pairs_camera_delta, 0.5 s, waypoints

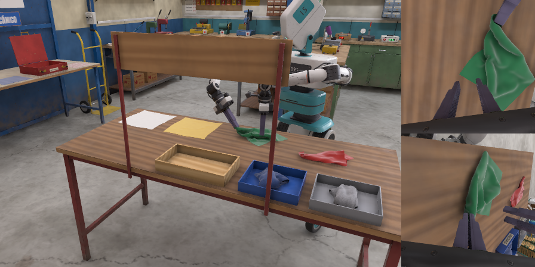R 203 -42 1805, 51 85 -11, 50 -40 -77, 3. L 327 -12 1679, 1 91 42, 19 -41 89, 40. Base. Camera 1523, 0 -92 -39

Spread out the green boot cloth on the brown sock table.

R: position x=+0 y=+0 z=+0 grip=+2 | L: position x=-7 y=+14 z=-1 rotation rx=-0.2 ry=-0.1 rz=+0.3 | base forward=+0 left=+0 turn_left=+0.0
